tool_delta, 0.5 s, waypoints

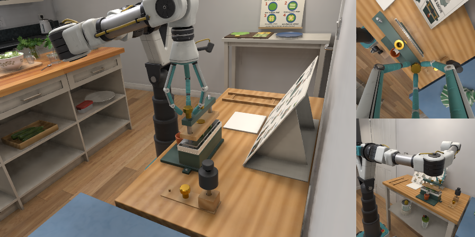R 4 330 723, 0 100 -1, -10 -1 -99, 34, tips 0 -23 199, 20 12 200, -21 12 200. Base. Camera 539, -3 44 89, 100 8 0

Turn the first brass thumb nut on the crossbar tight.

R499500501500501378499t500501500i499500500m500500500 B500501500
